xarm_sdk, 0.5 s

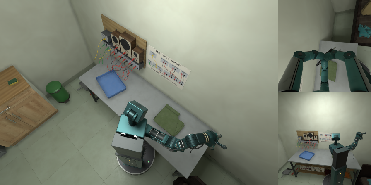R 16 -551 625, 18 -57 -80, -47 66 -58, 1, tips 0 -8 138, 6 4 135, -10 6 138. Base. Camera -314 -129 1620, 50 12 -86, 22 -98 0
arm.set_servo_cartesian([15.7, -551.2, 625.5, -143.9, -8.7, -151.0])
arm.set_gripper_position(5)
arm.move_thumb(0.0, -7.7, 138.2)
arm.move_index(6.2, 3.6, 135.3)
arm.move_middle(-9.9, 5.7, 137.7)
base.move(0.0, 0.0, 0.0)

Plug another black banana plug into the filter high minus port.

arm.set_servo_cartesian([137.4, -469.2, 645.2, -137.7, -23.4, -126.1])
arm.set_gripper_position(82)
arm.move_thumb(0.0, 13.3, 119.2)
arm.move_index(-14.8, -8.4, 113.3)
arm.move_middle(14.1, -8.3, 111.7)
